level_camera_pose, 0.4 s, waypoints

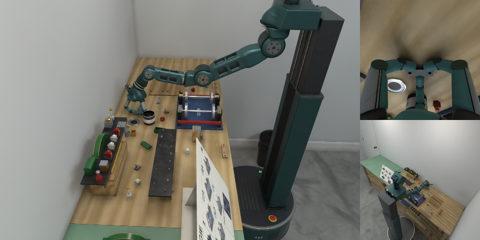R -214 856 1266, 0 100 0, 98 0 19, 22, tips 0 -19 135, 15 9 135, -19 11 136. Base. Camera 854, 1 58 82, 100 -1 0
R447714566500600500598500519022t500500500i500500500m500500500 B500500500

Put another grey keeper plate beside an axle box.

R447710566500600500598500518007t500502498i495497497m508496496
